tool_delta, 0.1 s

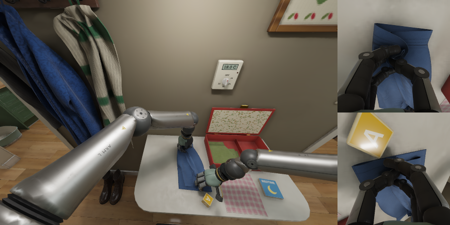R 168 689 221, -46 89 3, -88 -46 4, 0, tips 0 3 139, 23 -9 139, 0 15 149, -23 -2 143. L 105 687 439, 1 100 6, 100 0 -6, 0, tips 0 -1 140, 23 3 142, 0 -16 149, -23 4 142. Base. Camera 717, 0 64 77, 100 0 0

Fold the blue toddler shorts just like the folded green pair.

R501498500504501501500t500515489i500501500m500474489r500493496 L501500500500500500500t500484490i500504498m500525489r500504498 B500500500
